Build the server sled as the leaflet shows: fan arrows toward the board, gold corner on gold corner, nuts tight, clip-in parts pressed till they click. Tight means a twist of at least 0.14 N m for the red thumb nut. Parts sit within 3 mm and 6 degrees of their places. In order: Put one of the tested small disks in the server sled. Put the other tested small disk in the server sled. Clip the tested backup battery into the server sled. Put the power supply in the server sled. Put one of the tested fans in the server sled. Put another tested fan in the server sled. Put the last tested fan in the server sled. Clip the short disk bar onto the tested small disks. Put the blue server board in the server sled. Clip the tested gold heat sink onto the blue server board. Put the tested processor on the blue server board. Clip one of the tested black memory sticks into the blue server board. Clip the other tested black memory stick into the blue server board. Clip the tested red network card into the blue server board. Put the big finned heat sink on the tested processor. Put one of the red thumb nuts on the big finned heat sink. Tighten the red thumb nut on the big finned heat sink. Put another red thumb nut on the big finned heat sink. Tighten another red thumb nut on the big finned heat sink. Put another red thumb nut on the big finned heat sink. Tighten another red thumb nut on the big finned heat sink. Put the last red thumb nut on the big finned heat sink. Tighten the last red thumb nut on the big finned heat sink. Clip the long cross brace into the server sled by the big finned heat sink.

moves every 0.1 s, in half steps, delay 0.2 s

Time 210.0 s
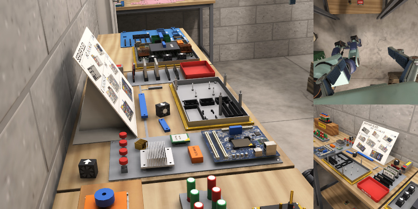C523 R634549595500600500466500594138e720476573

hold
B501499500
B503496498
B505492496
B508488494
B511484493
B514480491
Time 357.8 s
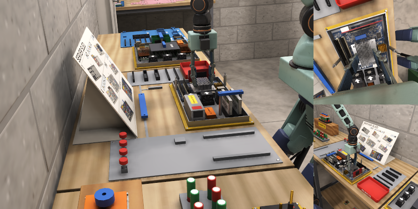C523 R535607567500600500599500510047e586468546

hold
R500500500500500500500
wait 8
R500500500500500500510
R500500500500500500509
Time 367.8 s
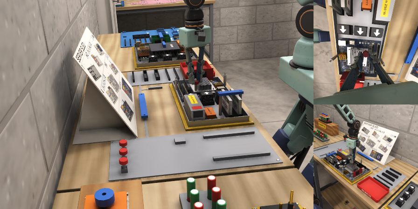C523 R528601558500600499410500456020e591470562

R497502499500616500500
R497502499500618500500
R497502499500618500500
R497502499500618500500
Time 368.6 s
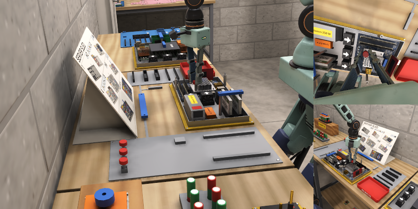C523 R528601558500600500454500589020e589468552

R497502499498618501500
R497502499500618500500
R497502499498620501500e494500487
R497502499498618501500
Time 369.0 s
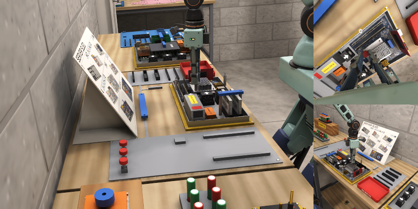C523 R528601558500600500539500592020e588467547

R497502499498618501500
R497502499498618501500
R497502499500616500500
R497502499500616500500
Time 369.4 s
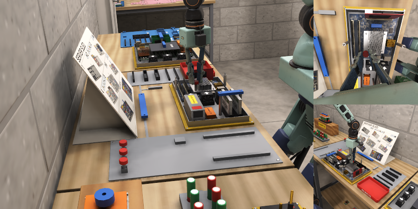C523 R528601558500600500596500528020e587467543

R497502499498616501500
R497502499498616501500
R497502499500618500500
R497502499500616500500
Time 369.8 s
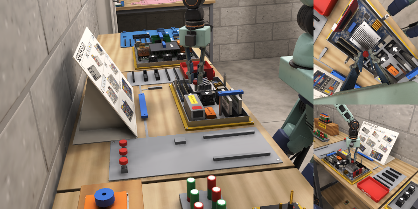C523 R528601558500600499584500445020e585467539

R497502499500618500500e494504483
R497502499499614498500
R497502499499594498500
R499502498500570500500
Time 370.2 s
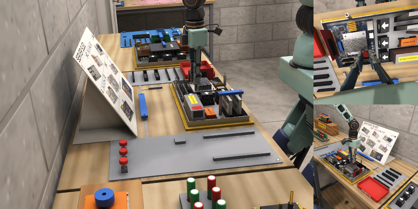C523 R528601558499600500512500401020e584468534

R499502498498560501500e491506469
R499502498500556500500e483514446
R499502498500536500500e486512454
hold
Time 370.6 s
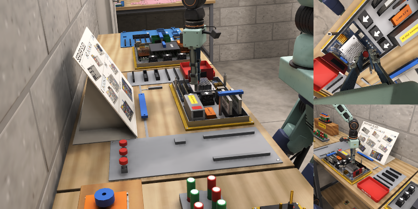C523 R528601558500600499464499407020e583469529

hold
hold
R499502498500450500510e499502498
R499502498500402500509
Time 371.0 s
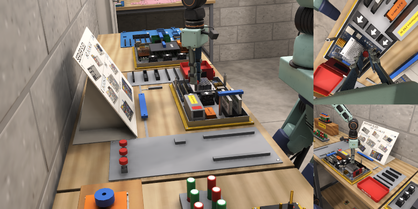C523 R528601558499600499450499413020e581470524

R497500499500384500500
R499498503501382502500
R501500502501384502500
R502500499500384500500
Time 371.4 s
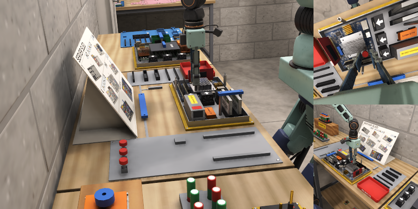C523 R527601558500600499516499401029e582470526

R500500500500384500500
R498498501500384500500
R500500500500384500500
R500500500500386500500
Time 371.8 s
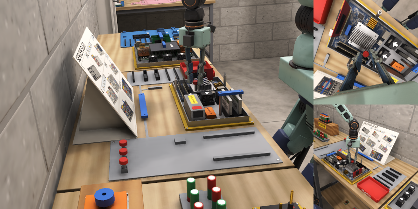C523 R527601558500600500580500440029e584469532

R500500500498384501500
R500500500498384501500
R500500500501384502500
R500500500501384502500
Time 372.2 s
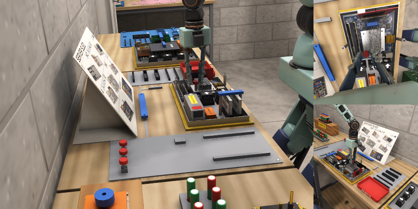C523 R528601558500600499594501534029e585468537

R500500500500382500500
R500500500500384500500
R500500500500384500500
R500500500500384500500
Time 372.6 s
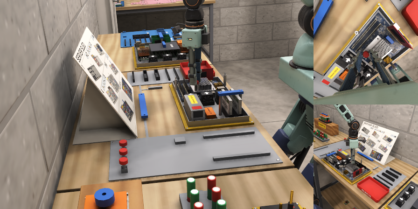C523 R527601558499600499534501594029e586467542

R500500500500384500500
R500502500501384502500
R500500500501384502500
R500500500500384500500
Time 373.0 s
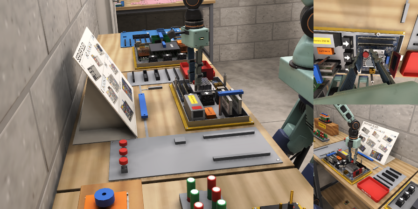C523 R527601558500600499450501587030e587468546

R500500500500382500500
R500500500500382500500
R500500500501382502500
R500500500501392502500
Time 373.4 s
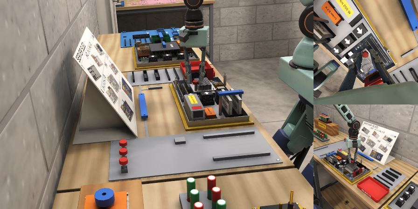C523 R528601558500600499401500517029e588468550

R500500500500432500500
R500500500500476500500
hold
hold
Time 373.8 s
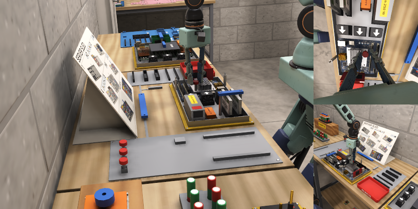C523 R528601558500600499410499457030e589468554

R500500500500550500484
R500500500500598500500
R500500500500614500500
R497500499500616500500
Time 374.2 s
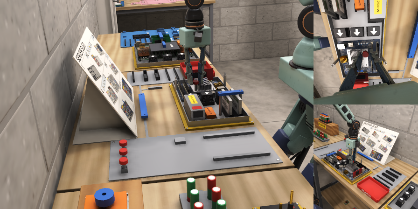C523 R528601558499600499405499469028e589468553

R497500499500618500500
R497498499500616500500
R497498499500614500490
R497498499498616501500
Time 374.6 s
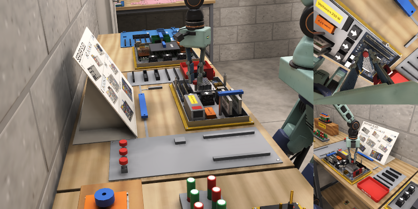C523 R528601558499600500421500562021e588468548

R497498499498616501500
R497498499498616501500
R497498499498616501500
R497498499498616501500
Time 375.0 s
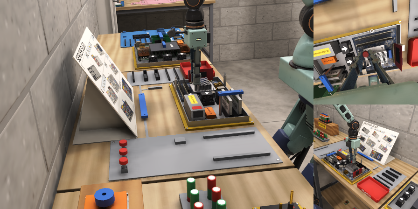C523 R528601558499600500486500599020e587467544

R497498499498616501500
R498498501498618501500
R498498501498618501500
R498498501498618501500
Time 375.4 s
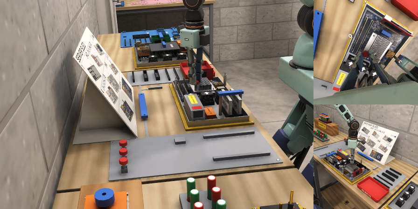C523 R528601558500600500574500567020e586468540

R498498501498614501500
R498498501501616502500
R498498501501618502500
R498498501500618500500
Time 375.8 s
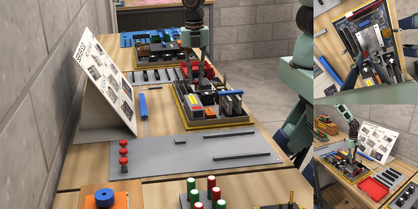C523 R528601558500600499599500486020e584468535

R498498501500614500500
R498498501500614500500
R498498501500616500500
R498498501500616500500
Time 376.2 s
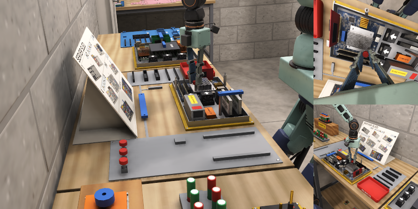C523 R528601558500600499561500421020e583469530

R498498501500616500500
R498498501500610500500
R498498501500568500500e490510467
hold
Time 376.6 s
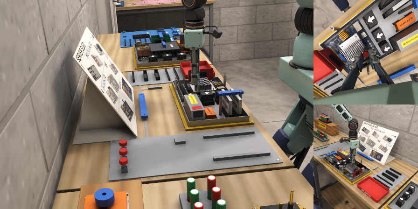C523 R528601558499600500478500402020e581471523

hold
hold
R498498501500450500510e500500500
R498498501500402500509
